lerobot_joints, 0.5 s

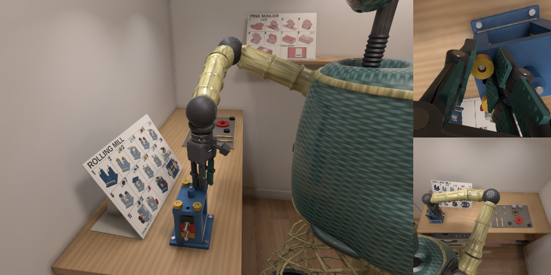R joints 108 -1 83 116 103 76 -62, 407 265 169, 0 1 -100, 6 100 1, 22. Torso joints 656. Base. Camera 43 771 624, 51 -74 -44, -83 -56 -1
{"j1.pos": 107.8, "j2.pos": -0.8, "j3.pos": 83.0, "j4.pos": 116.1, "j5.pos": 103.1, "j6.pos": 75.7, "j7.pos": -62.2, "grip.pos": 20, "t1.pos": 656.0, "forward.pos": 0.0, "left.pos": 0.0, "turn_left.pos": 0.0}

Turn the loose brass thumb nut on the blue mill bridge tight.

{"j1.pos": 113.5, "j2.pos": -1.7, "j3.pos": 79.2, "j4.pos": 116.1, "j5.pos": 106.8, "j6.pos": 70.0, "j7.pos": -4.7, "grip.pos": 11, "t1.pos": 655.1, "forward.pos": 0.0, "left.pos": 0.0, "turn_left.pos": 0.0}
